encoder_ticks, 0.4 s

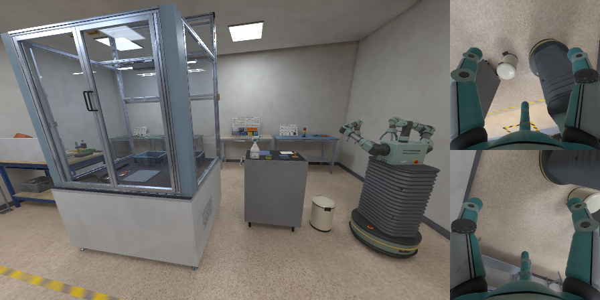R joints 124 47 -90 101 -115 140 95, 428 -255 285, 0 0 -100, 0 100 0, 142, tips 0 -82 147, 71 41 147, -71 41 147. L joints 120 25 -94 89 -106 124 -67, 481 107 258, 0 0 -100, 0 -100 0, 142, tips 0 82 147, 71 -41 147, -71 -41 147. Torso joints 262. Base. Camera -1548 1624 710, 96 8 -26, 8 -100 -3
3459,2579,1022,3192,734,3641,3127,142,0,-82,147,71,41,147,-71,41,147,3414,2333,984,3063,844,3453,1282,142,0,82,147,71,-41,147,-71,-41,147,262,0,0,2048

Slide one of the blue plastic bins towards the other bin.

3459,2579,1023,3194,734,3641,3128,142,0,-82,147,71,41,147,-71,41,147,3414,2334,984,3065,844,3453,1283,142,0,82,147,71,-41,147,-71,-41,147,262,93,-18,2061
